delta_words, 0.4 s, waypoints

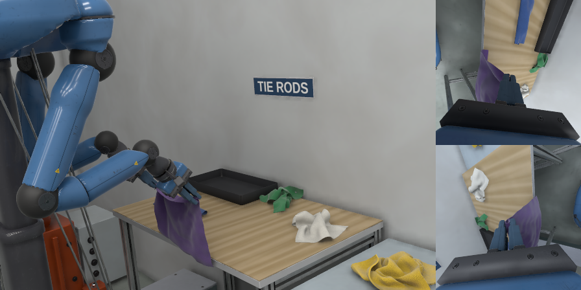R -116 476 1451, 51 77 39, -61 64 -47, 10. L -268 476 1650, 51 77 39, 61 -64 47, 2. Base. Camera 1544, -2 22 98, 100 9 0

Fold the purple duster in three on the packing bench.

R right 0 tipaway 0 close 5 L right 0 tipaway 0 close 2 B500500500
